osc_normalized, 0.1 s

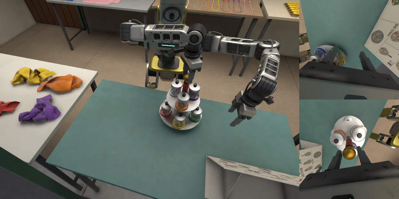R 369 115 314, 0 0 -100, -91 -41 0, 48. L 480 337 202, -1 -17 -99, 100 -3 -1, 68. Base. Camera 967 53 832, -64 -13 -76, -18 98 -2

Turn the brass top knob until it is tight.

[0.003, -0.001, 0.000, 0.000, 0.000, 0.330, 0.14, 0.000, 0.000, 0.000, 0.000, 0.000, 0.000, -0.24, 0.000, 0.000, 0.000]
